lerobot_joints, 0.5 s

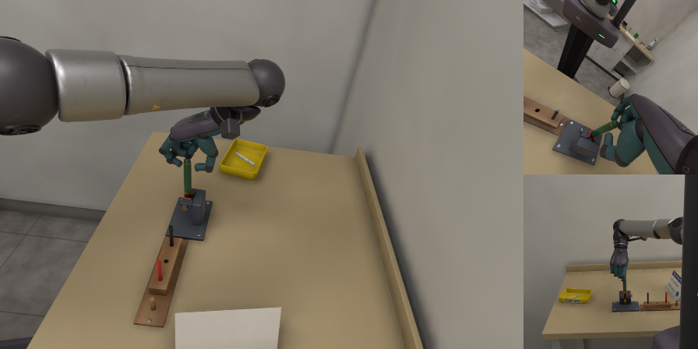R joints 8 72 53 41 -21 110 -133, 588 132 138, -5 3 -100, -94 34 6, 13, tips 17 27 106, 17 67 108, 6 43 73, -10 40 66, -22 39 60. Torso joints 728. Camera 566 -447 582, 23 76 -61, 97 -20 12
{"j1.pos": 7.8, "j2.pos": 72.1, "j3.pos": 53.2, "j4.pos": 41.2, "j5.pos": -21.0, "j6.pos": 109.5, "j7.pos": -132.7, "grip.pos": 13, "thumb_x.pos": 17.2, "thumb_y.pos": 27.0, "thumb_z.pos": 106.1, "index_x.pos": 17.3, "index_y.pos": 66.6, "index_z.pos": 107.8, "middle_x.pos": 6.3, "middle_y.pos": 42.7, "middle_z.pos": 73.2, "ring_x.pos": -10.1, "ring_y.pos": 39.8, "ring_z.pos": 66.1, "little_x.pos": -21.8, "little_y.pos": 38.7, "little_z.pos": 59.9, "t1.pos": 728.4}

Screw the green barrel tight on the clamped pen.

{"j1.pos": 4.1, "j2.pos": 73.1, "j3.pos": 52.0, "j4.pos": 37.6, "j5.pos": -24.7, "j6.pos": 115.0, "j7.pos": -140.2, "grip.pos": 13, "thumb_x.pos": 17.3, "thumb_y.pos": 26.8, "thumb_z.pos": 106.3, "index_x.pos": 17.3, "index_y.pos": 66.9, "index_z.pos": 107.6, "middle_x.pos": 6.3, "middle_y.pos": 44.3, "middle_z.pos": 74.7, "ring_x.pos": -10.1, "ring_y.pos": 39.8, "ring_z.pos": 66.0, "little_x.pos": -21.3, "little_y.pos": 39.2, "little_z.pos": 59.6, "t1.pos": 728.3}
